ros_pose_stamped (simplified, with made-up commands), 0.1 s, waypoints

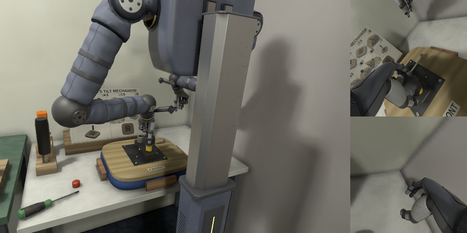R 531 -244 221, 0 0 -100, 57 -82 0, 41, tips 15 19 124, 24 75 125, 6 75 125, -10 40 66, -22 39 59. L 279 44 167, -1 -1 -100, -92 39 1, 62, tips 15 -8 124, 24 -85 126, 6 -85 126, -10 -40 66, -22 -39 59. Base. Camera -580 408 589, 82 -47 -31, -47 -88 8
right_pose: {position: {x: 0.5308, y: -0.2440, z: 0.2208}, orientation: {x: 0.954, y: 0.300, z: -0.002, w: 0.000}}
right_gripper: {position: 0.0406}
right_thumb: {thumb_x: 0.0148, thumb_y: 0.0190, thumb_z: 0.1243}
right_index: {index_x: 0.0240, index_y: 0.0747, index_z: 0.1253}
right_middle: {middle_x: 0.0062, middle_y: 0.0745, middle_z: 0.1251}
right_ring: {ring_x: -0.0095, ring_y: 0.0403, ring_z: 0.0660}
right_little: {little_x: -0.0217, little_y: 0.0390, little_z: 0.0592}
left_pose: {position: {x: 0.2789, y: 0.0438, z: 0.1665}, orientation: {x: 0.552, y: -0.834, z: 0.001, w: 0.007}}
left_gripper: {position: 0.0617}
left_thumb: {thumb_x: 0.0152, thumb_y: -0.0085, thumb_z: 0.1245}
left_index: {index_x: 0.0235, index_y: -0.0851, index_z: 0.1256}
left_middle: {middle_x: 0.0059, middle_y: -0.0853, middle_z: 0.1256}
left_ring: {ring_x: -0.0095, ring_y: -0.0398, ring_z: 0.0660}
left_little: {little_x: -0.0216, little_y: -0.0392, little_z: 0.0591}
base: {forward: 0.0000, left: 0.0000, turn_left: 0.000}

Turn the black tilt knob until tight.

right_pose: {position: {x: 0.5307, y: -0.2439, z: 0.2208}, orientation: {x: 0.953, y: 0.304, z: -0.002, w: 0.000}}
right_gripper: {position: 0.0402}
right_thumb: {thumb_x: 0.0149, thumb_y: 0.0197, thumb_z: 0.1244}
right_middle: {middle_x: 0.0062, middle_y: 0.0737, middle_z: 0.1250}
right_ring: {ring_x: -0.0096, ring_y: 0.0406, ring_z: 0.0653}
right_little: {little_x: -0.0216, little_y: 0.0390, little_z: 0.0593}
left_pose: {position: {x: 0.2783, y: 0.0434, z: 0.1660}, orientation: {x: 0.726, y: -0.688, z: 0.000, w: 0.001}}
left_gripper: {position: 0.0619}
left_thumb: {thumb_x: 0.0149, thumb_y: -0.0077, thumb_z: 0.1245}
left_index: {index_x: 0.0234, index_y: -0.0854, index_z: 0.1256}
left_middle: {middle_x: 0.0060, middle_y: -0.0861, middle_z: 0.1256}
left_ring: {ring_x: -0.0096, ring_y: -0.0398, ring_z: 0.0661}
left_little: {little_x: -0.0215, little_y: -0.0392, little_z: 0.0592}
base: {forward: 0.0003, left: 0.0000, turn_left: 0.000}
